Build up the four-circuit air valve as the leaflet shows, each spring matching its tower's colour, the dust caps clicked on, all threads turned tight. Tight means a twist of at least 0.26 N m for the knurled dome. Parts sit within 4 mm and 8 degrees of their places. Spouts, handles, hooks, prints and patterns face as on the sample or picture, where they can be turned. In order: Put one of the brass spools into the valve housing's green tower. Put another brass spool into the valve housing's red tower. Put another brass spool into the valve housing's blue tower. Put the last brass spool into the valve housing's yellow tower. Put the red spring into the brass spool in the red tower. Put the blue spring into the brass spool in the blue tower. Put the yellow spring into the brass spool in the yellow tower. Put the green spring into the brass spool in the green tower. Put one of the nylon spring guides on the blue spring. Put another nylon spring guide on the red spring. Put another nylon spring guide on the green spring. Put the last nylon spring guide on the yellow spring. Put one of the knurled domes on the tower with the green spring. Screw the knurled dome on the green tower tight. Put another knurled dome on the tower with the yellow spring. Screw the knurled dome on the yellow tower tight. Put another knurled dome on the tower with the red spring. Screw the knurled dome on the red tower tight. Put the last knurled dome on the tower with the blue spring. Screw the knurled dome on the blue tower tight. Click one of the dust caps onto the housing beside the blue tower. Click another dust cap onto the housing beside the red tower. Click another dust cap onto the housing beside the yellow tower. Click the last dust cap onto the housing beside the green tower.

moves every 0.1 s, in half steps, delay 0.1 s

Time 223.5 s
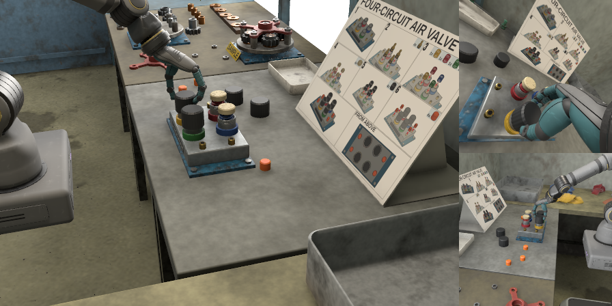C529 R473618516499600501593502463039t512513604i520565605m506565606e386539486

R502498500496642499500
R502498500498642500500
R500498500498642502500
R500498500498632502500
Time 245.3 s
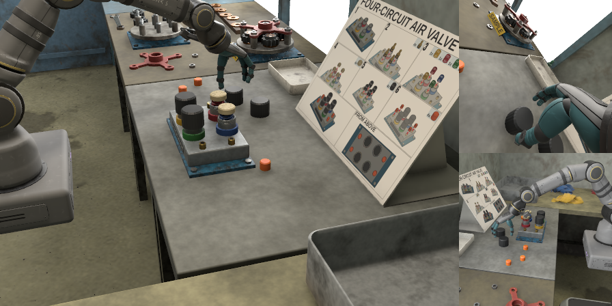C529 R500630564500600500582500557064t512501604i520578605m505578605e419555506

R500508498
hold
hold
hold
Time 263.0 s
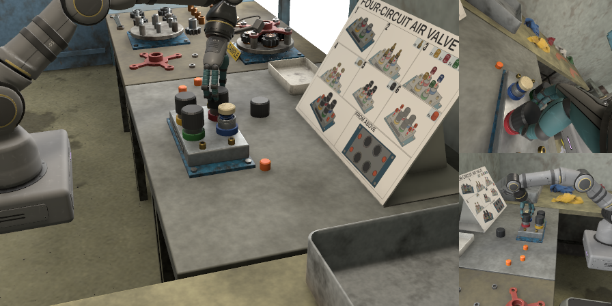C529 R490618521501600501462501407039t513512605i520564605m505564605e427565512

hold
R502498498498496502500t504519496i498491498m500492498
R504498499498492502500t502509499i499496499m500496499
R504498499498488502500t499500500i501500500m500501500
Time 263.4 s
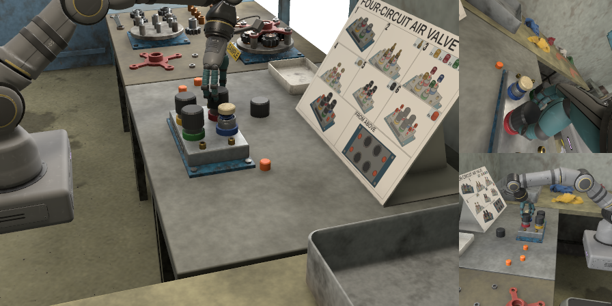C529 R490618521501600500463501407039t514512605i520564605m505564605e427565512

R504498499500478502500t500499500i500501500
R503498496500460500500t500498500i500501500m500501500
R502498498500436500500t501498500i500502500m500502500
R500498498500406500500t500496500i500504500m500504500
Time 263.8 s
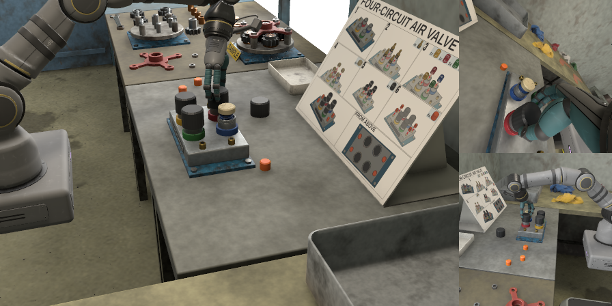C529 R491618521500600500474500403043t513510605i520566605m505566605e425563512

R500498498500382500500t500494500i500506500m500506500
R500498498500368500500t499497500
R500498500500362500500
R500500500500360500500
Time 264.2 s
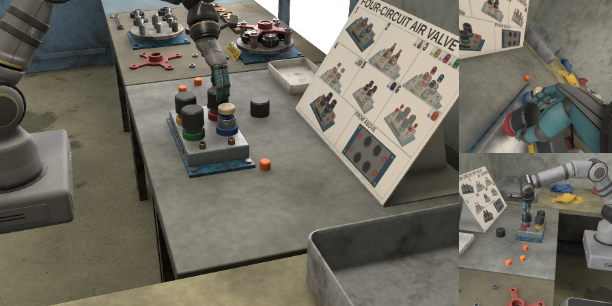C529 R491618521500600500535500406053t513505605i520572605m505572605e414551506

R500500500500360500500
R500500500500368498500
R498500500500374498500
R500500500500386498500
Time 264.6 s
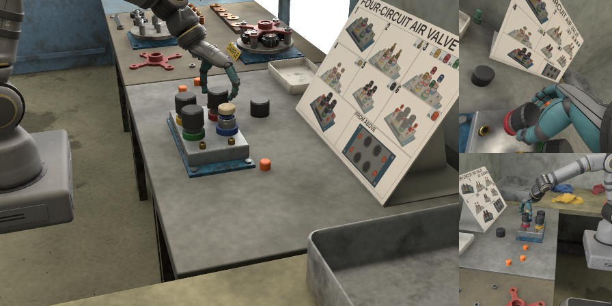C529 R491618521499600500592501461054t513506605i520573605m505572605e401543494

R502498498500398498500
R504498499500408498500
R504498499500410498500e517502475
R504498499500406500500
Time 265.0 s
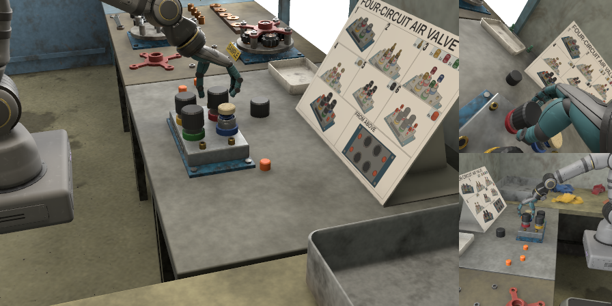C529 R490618521499600500597501523054t513506605i520573605m505572605e398541488

R504496499502402498500
R504496503502390500500e560518463
R504498503504378499500
R504498503504366501500
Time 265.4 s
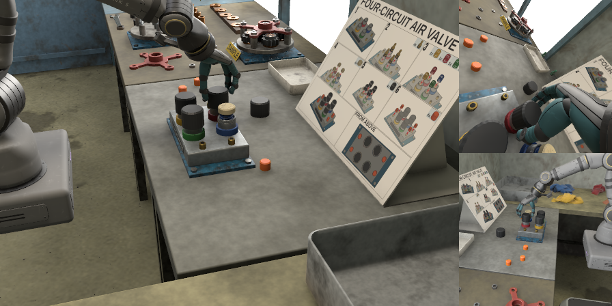C529 R490618521499600499570501571054t513506605i520573605m505572605e404542483

R502498500504360501500
R500500498502358500500
R499500496500360500500
R498502498500360500500
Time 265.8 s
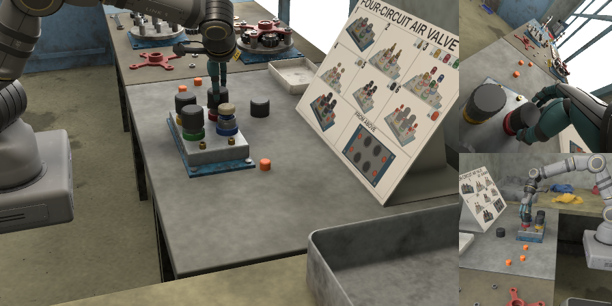C529 R491618522500600500498500600054t513506605i520573605m505572605e421551477

R498502498500360500500
R500502498500378502500
R500500498500406502500
R498500500498442502500
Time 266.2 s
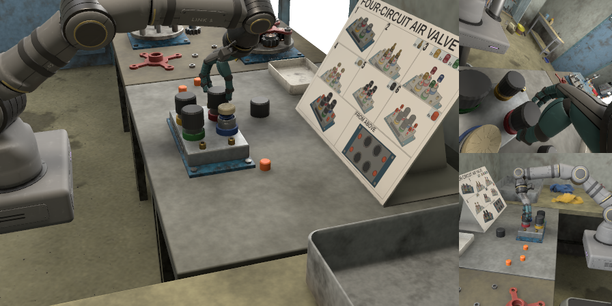C529 R491618522500600500427500568054t513506605i520573605m505572605e438568482

hold
R498498500498490500500
hold
hold
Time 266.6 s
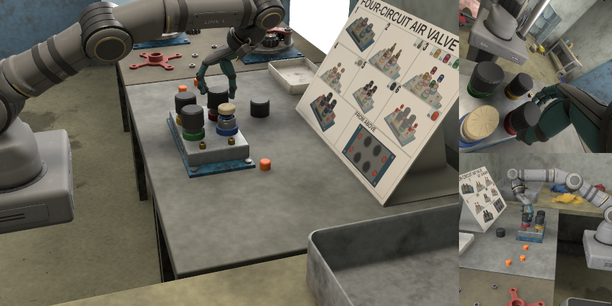C529 R490618522499600500412500547054t513506605i520573605m505572605e442574487

Rt500501500i500498500m501500500
R500498498500502500500t500505500i500494500m501495500
R500498498500506500500m500495500
R500500498500512500500t500504500i500494500m500495500
R500500500500522500500t500504500i500495500m500495500
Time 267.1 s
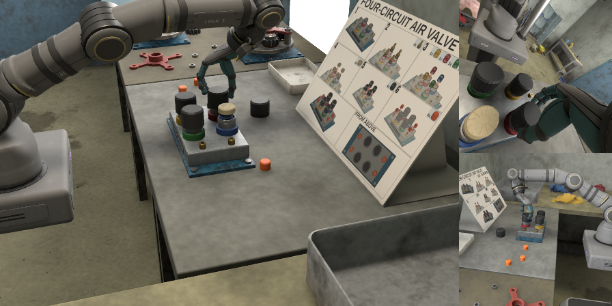C529 R491618521500600499412500548047t513509605i520568605m506569605e441574487

R500500500502542500500t500504500i499500500m500495500
R500498498502564500500t500499500m500495500
R502498498500594500500t501506499i499497500m500498499
R502500498500616500500t501514498i500492499m500495498
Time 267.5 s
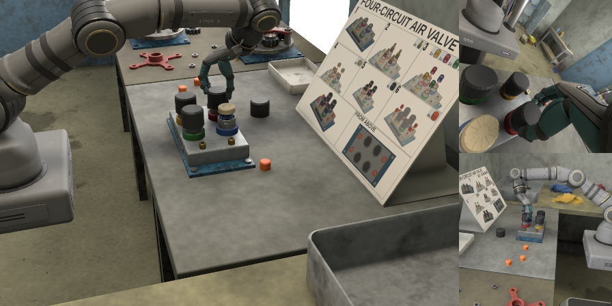C529 R491618522499600500424500565043t512510605i520567605m506565606e439569483

R500500498500632500500t502520497i499490499m499491498
R500498498500638500500m499491498
R500498498500642500500t502520496i499489498m499490497
R500500498500642498500
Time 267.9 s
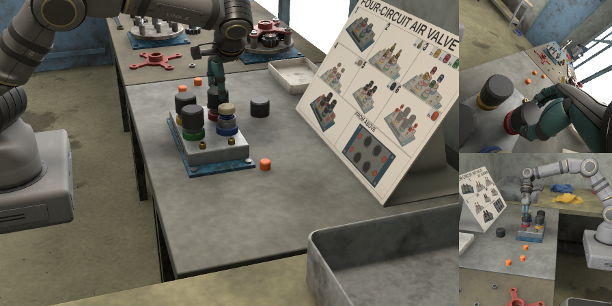C529 R491618522499600500486500599039t512512604i520565605m505564605e424554476

R500500498500638498500m500491498
R501500496500634498500
R501500496500620498500
R500500498500606498500
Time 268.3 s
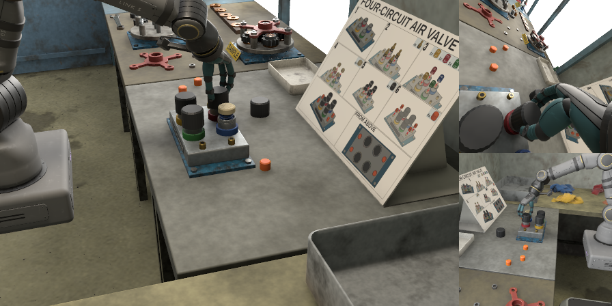C529 R491618521499600500563501578039t512513604i520564605m506564605e406543481

R500498500500594498500e461492533
R500498500500588500500
R500498502500586500500
R502500500498586500500t504519496m499490497
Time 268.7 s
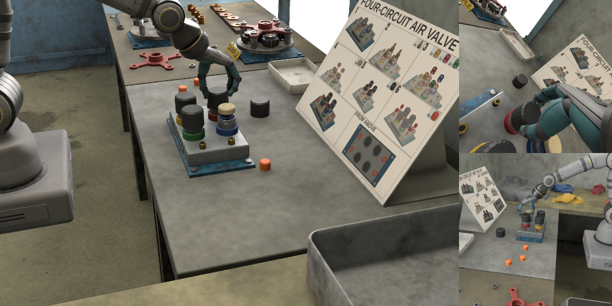C529 R491618521499600501596501529039t512513604i520565605m506565605e398541487

R502498500498596498500
R502498498496614497500
R502498500496630499500
R502498500496638499500
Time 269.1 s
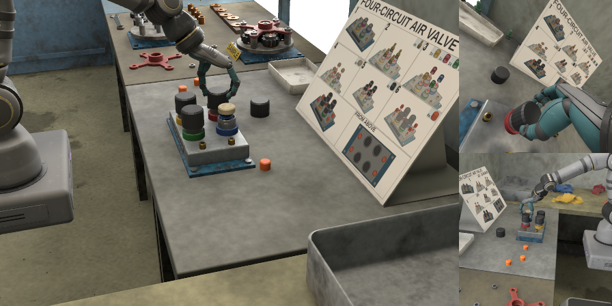C529 R490618521499600502597501474039t513513604i520565605m505564605e400542491

R502498500496640499500
R502498500496640499500
R502498500496640501500
R502498500496640501500
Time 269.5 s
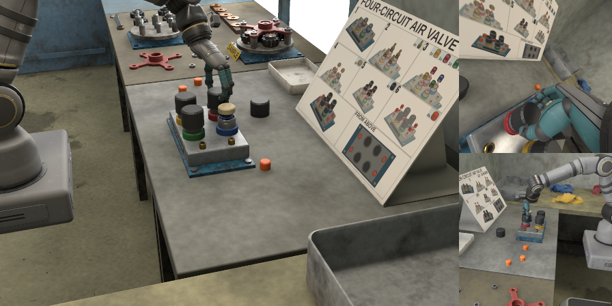C529 R490618521500600502548501412039t512512604i520564605m505564605e411549502

R502498500498626502500
R502498500498598502500
R500498500498564502500
hold
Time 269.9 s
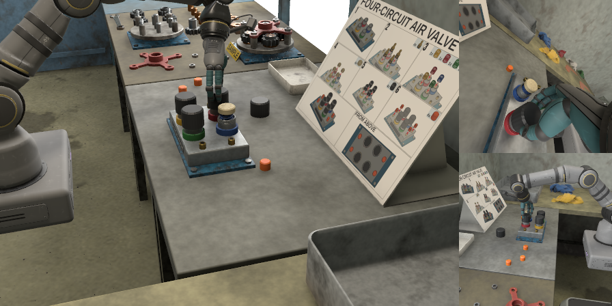C529 R490618521501600501476501403039t511512604i520564605m505564605e425562511

Rt506521497
hold
hold
R502498498500496500500t503516497i499492499m500493498
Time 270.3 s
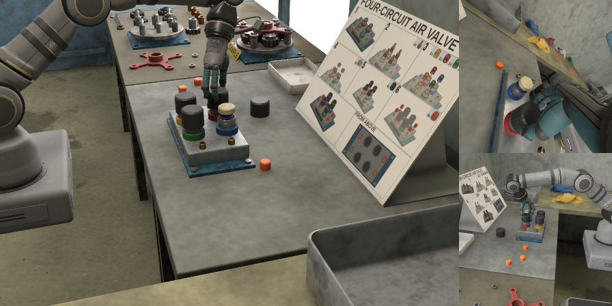C529 R490618521500600500462500407039t513512605i520564605m505564605e428566511

R502498498500494500500t501505500i500497500m500498500
R502498498498486500500t500499500i500501500m500501500
R502498498498478502500t500499500i500501500m500501500
R502498498498458502500t500499500i500502500m500502500
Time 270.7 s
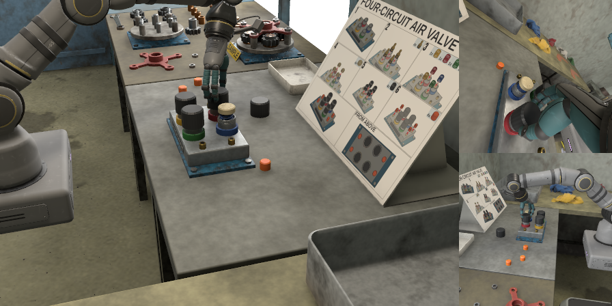C529 R490618521501600500465501406041t513511605i520565605m505565605e427565511

R502500498500436502500t500498500i500502500m500502500
R500498500500406500500t500495500i500505500m500505500
R500498500500382500500t500495499i500505500m500506500
R500498498500368500500t500497500i500504500
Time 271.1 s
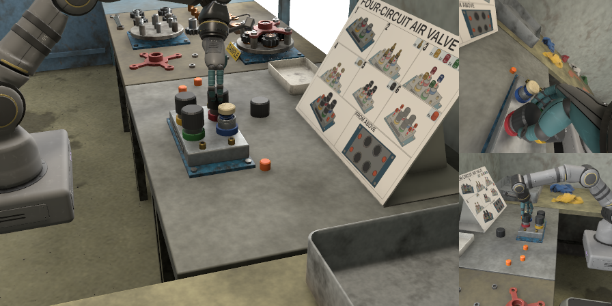C529 R491618521500600500498500400047t513508605i520568605m505568605e421558510

R500500500500362500500m501502500
R500500500500360500500t500501500
R500500500500360500500t500501500
R500500500500366498500
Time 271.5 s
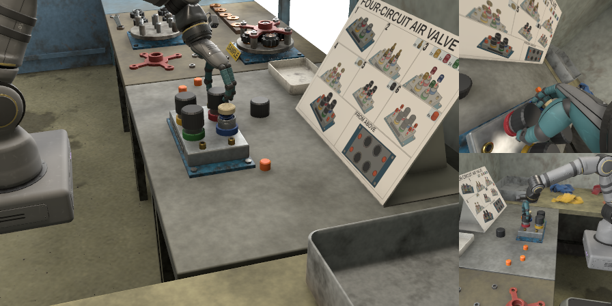C529 R491618521500600500569500428054t513505605i520572605m505572605e407546499

R498500500500374498500
R500500500500386498500
R502498498500398498500
R504498499500408498500
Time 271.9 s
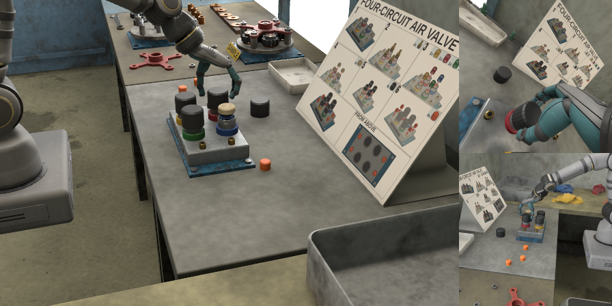C529 R490619521499600500600501495053t513506605i520572605m506572605e398541490

R505498497500410500500
R504498499500408500500e530506471
R504498501502402498500
R504496501504392499500
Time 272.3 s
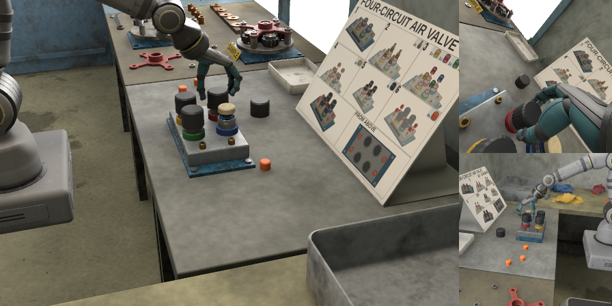C529 R490619521499600499588502547053t513506605i520572605m506572605e400541486

R504496503504376499500
R504498503502366500500
R502498502502360500500
R500500500502358500500
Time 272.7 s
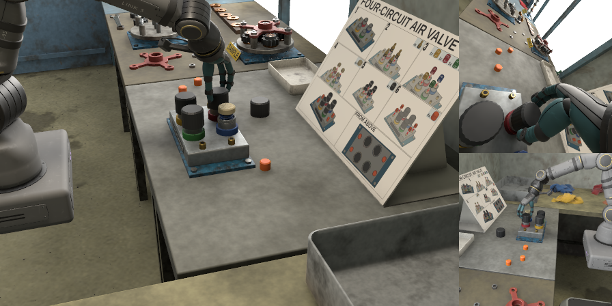C529 R491618522500600499539501592053t513506605i520572605m506572605e412546480

R500500498502360500500
R499502496500360500500
R499502496500360500500
R498500498500378502500
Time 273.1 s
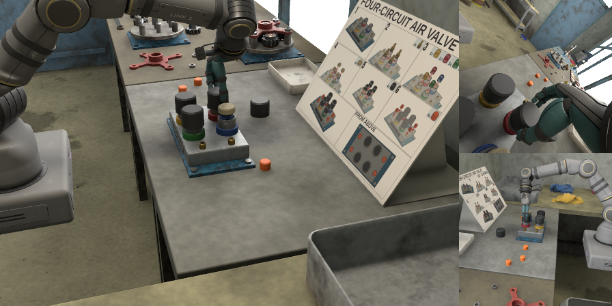C529 R491618522500600500458500591053t513506605i520572605m506572605e430559478

R498500498500406502500
R498500500498442502500
hold
R500498500500490500500
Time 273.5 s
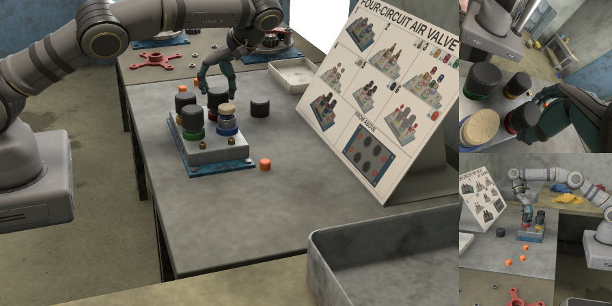C529 R491618521500600500414500551053t513506605i520572605m506572605e441573486

hold
hold
Ri500499500m500499500
R500500500498502500500t500505500i500495500m500495500
R498500500498506500500
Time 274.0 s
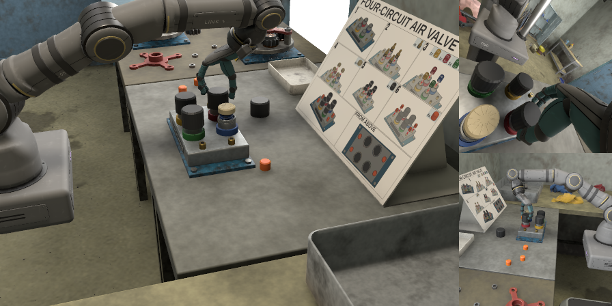C529 R491618522500600500412500547053t513506605i520572605m506572605e441574487

R498500500500512500500i500495500m500495500
R498500498500522500500t500504500i500495500m500495500
R500498498500542500500t500499500i500495500m500495500
R500498498500564500500t501500500i500499500m500499500
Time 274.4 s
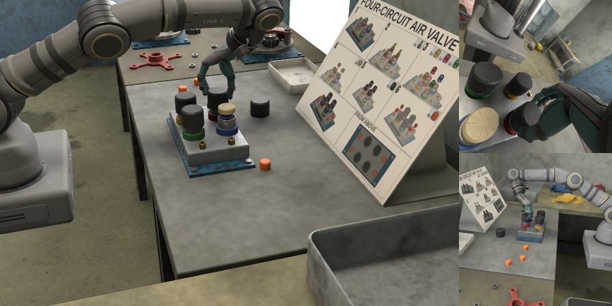C529 R490618522500600500415500552043t513510605i520566605m506566605e441572486

R502498498500594500500t501508499i500497500m500497499
R502498498502618500500t501516498i499494499m499494498
R502498498502632500500t501519496i499491498m499491497
R500498498500638498500t501518497
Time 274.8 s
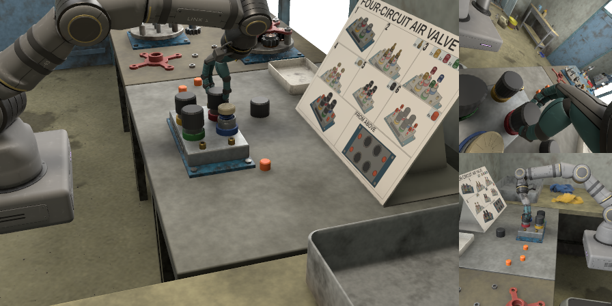C529 R491618522499600499448500586040t513512604i520565605m506565605e433561479

R502498498500640498500t502520496i499489498m500489497
R502498498500640500500m500490498
R501500496500638500500
R501500496500636500500
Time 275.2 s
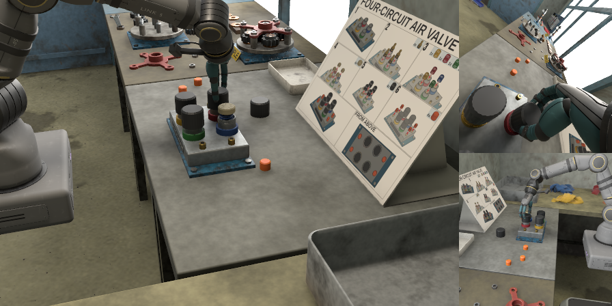C529 R491619522499600500527501596039t512512604i521564605m505564605e415547479

R501500496500620498500
R501498496500604498500
R500498498500590498500
R500500500500586498500e474496528
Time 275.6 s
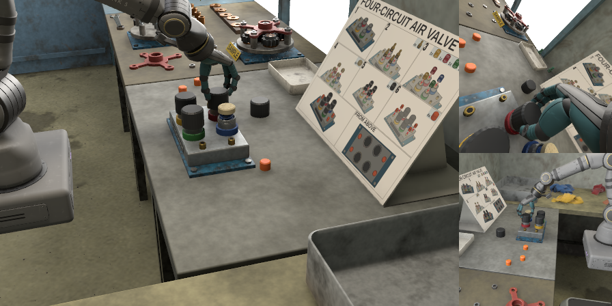C529 R491619521499600500584501554039t512513604i521564605m505564605e401542484

R500500500500588500500
R500498500498588500500
R500498498498600500500
R502498498496616499500
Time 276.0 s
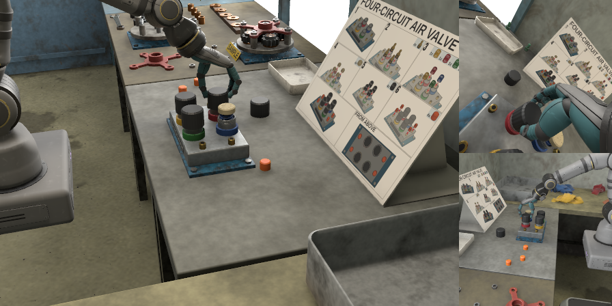C529 R490619521499600502600501506039t511513604i521565605m505565605e398541488

R502498498496630499500
R502498498496638499500
R500498498496640499500
R500498498496642499500
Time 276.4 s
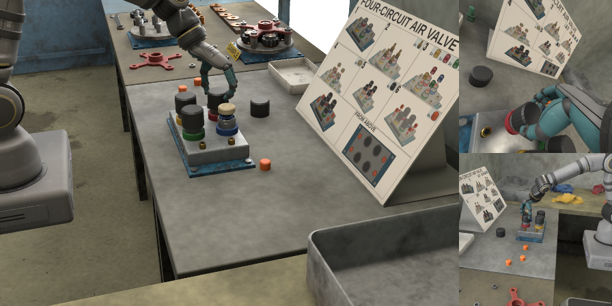C529 R491619521499600502579502439039t512513604i521564605m505564605e405544497

R500498498496642501500
R500498500496640501500
R500498500498624502500
R500498500498596502500
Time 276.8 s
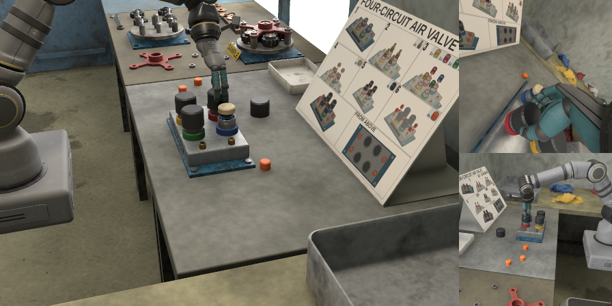C529 R491619521501600501508501400039t511512604i521564605m505564605e418556508

R500498500498564502500t505519497i497489498
hold
hold
hold
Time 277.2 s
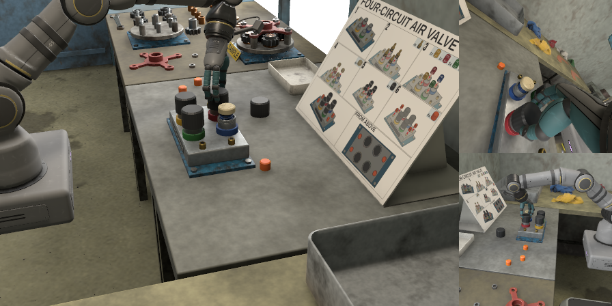C529 R490619521501600500464500407039t512512604i520564605m505564605e427566512

hold
R500498500500498500500t502515498i499491499m500492498
R500498500500494500500t501505500i500497500m500497500
R500498498500488500500t500499500i500501500m500501500
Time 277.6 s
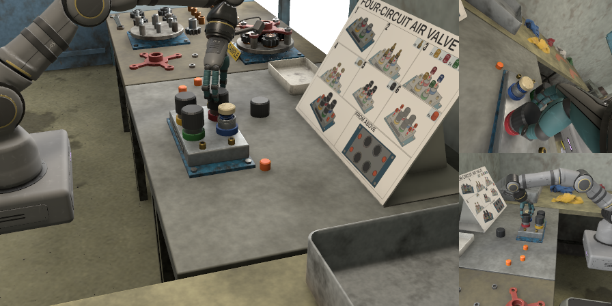C529 R490619521501600500463500407039t513512605i520565605m505564605e428566512

R500498498500478502500t500499500i500501500m500501500
R500498498500458502500t500498500i500501500m500502500
R500500498500436500500t500498500i500502500m500502500
R500500498500406500500t499495500i500505500m500506500
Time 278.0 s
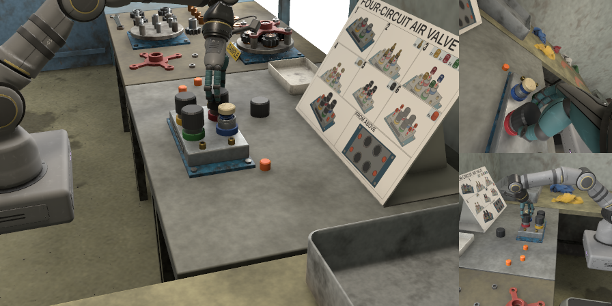C529 R491619521500600500479500402044t513510605i520566606m505567606e425563512

R500498498500384500500i500506500m501506500
R500498500500368500500
R500498500500362500500t500499500
R500500500500360500500
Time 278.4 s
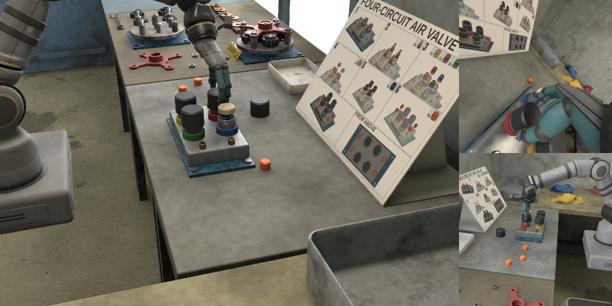C529 R491619521500600500544500410054t513506605i520572606m505572606e414551506

R500500500500362500500
R500500500500368500500
R500500500502374500500t500501500
R500500500502386500500
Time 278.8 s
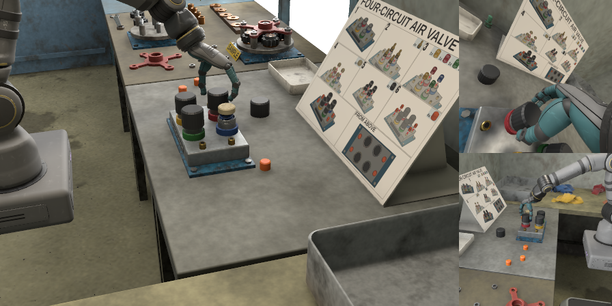C529 R490619521499600500595501470054t513505605i520573606m505573606e402543494

R502498498502398498500
R504496499500408498500
R505498497500410498500e516500472
R504498499500406498500
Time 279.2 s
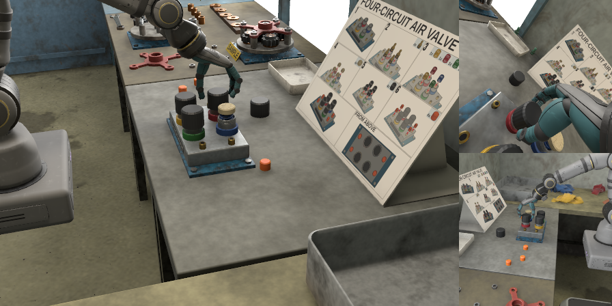C529 R490619521499600500596501529054t513506605i520573606m505573606e398541488

R504498499502402498500e544510464
R504496503504390499500
R504496503504378499500
R502498502504366499500
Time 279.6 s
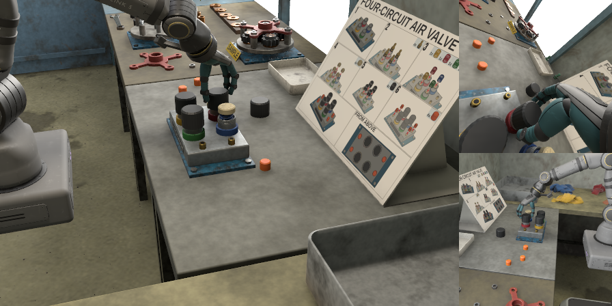C529 R490619521499600499564501577054t513506605i520573606m506573606e404543482

R502498500502360500500
R500500498502358500500
R500500498500360500500
R500502498500360500500
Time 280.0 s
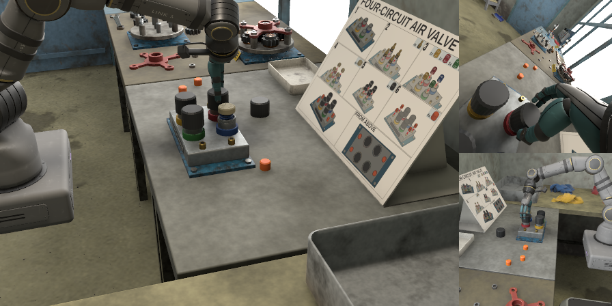C529 R491618522500600500488500599054t513506605i520573606m506573606e421551477

R498502498500360500500
R498502498500378502500
R498500498500406502500
R498500498498442502500
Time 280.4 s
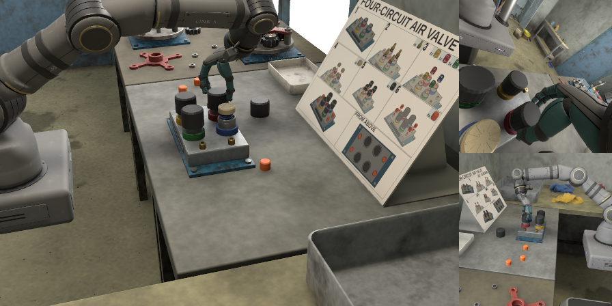C529 R491619522500600500422500562054t513506605i520573606m506573606e438568482

hold
R500498498498490500500
R500498500
hold
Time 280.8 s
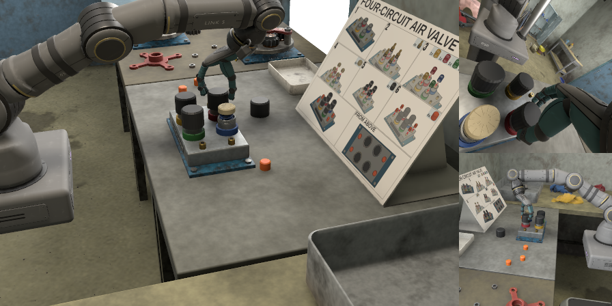C529 R490619521500600500412500547054t513506605i520573606m505573606e442574487

hold
R500500500500502500500t500502500i500498500m500496500
R500500498500506500500t500504500i500496500m500495500
R500500498500512500500i500496500m500495500
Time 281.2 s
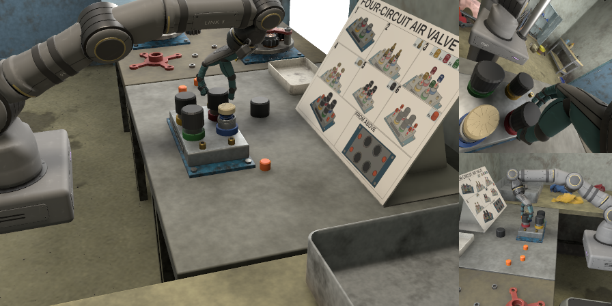C529 R490619522500600499412500547051t513507605i520572606m505571606e442574487

R500498498500522500500t500504500i500496500m500494500
R500498500500540500500t500504500i500496500m500494500
R500498500502562500500t500504500i500495500m500494500
R500498498502592500500t500499500i500495500m500500499
